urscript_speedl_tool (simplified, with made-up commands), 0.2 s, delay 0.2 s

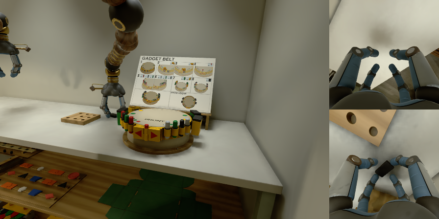R -280 283 965, 0 100 -1, 53 1 85, 58, tips 0 -38 179, 38 0 179, 0 39 179, -38 0 178. L -889 88 1010, 0 100 0, 97 0 -23, 50, tips 0 35 179, 34 0 178, 0 -35 179, -35 0 179. Base. Camera 303, 1 25 97, 100 -4 0

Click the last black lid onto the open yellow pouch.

right: speedl(in_tool([0.000, 0.000, 0.000, 0.00, 0.00, 0.00]), a=5)
right: rq_move(198)
right: set_thumb([0.000, 0.015, 0.000])
right: set_index([0.007, 0.000, 0.001])
right: set_middle([0.000, -0.007, 0.000])
right: set_ring([-0.015, 0.000, 0.000])
left: speedl(in_tool([0.000, 0.000, 0.000, 0.00, 0.00, 0.00]), a=5)
left: rq_move(190)
left: set_thumb([0.000, 0.000, 0.000])
left: set_index([0.000, 0.000, 0.000])
left: set_middle([0.000, 0.000, 0.000])
left: set_ring([0.000, 0.000, 0.000])
set_base([0.000, 0.000, 0.00])
